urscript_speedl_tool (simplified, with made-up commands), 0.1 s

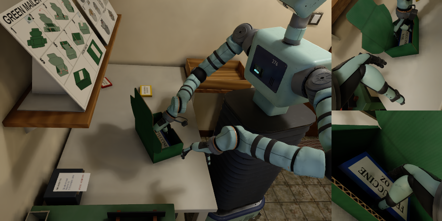R 26 805 756, 0 100 0, -90 -1 -43, 75, tips 13 -4 104, 18 85 106, 4 82 105. L 175 692 551, 0 100 0, 95 0 -32, 81, tips 12 10 103, 17 -89 104, 3 -90 105. Base. Camera 824, 5 64 77, 100 -8 0

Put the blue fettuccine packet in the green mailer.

right: speedl(in_tool([0.006, 0.008, -0.144, 0.06, 0.04, -0.09]), a=5)
right: rq_move(11)
right: set_thumb([0.000, -0.011, -0.002])
right: set_index([0.000, 0.021, -0.010])
right: set_middle([0.002, 0.014, 0.000])
left: speedl(in_tool([0.000, 0.000, 0.000, 0.00, 0.00, 0.00]), a=5)
left: rq_move(0)
left: set_thumb([0.000, 0.000, 0.000])
left: set_index([0.000, 0.000, 0.000])
left: set_middle([0.000, 0.000, 0.000])
set_base([0.000, 0.000, 0.00])
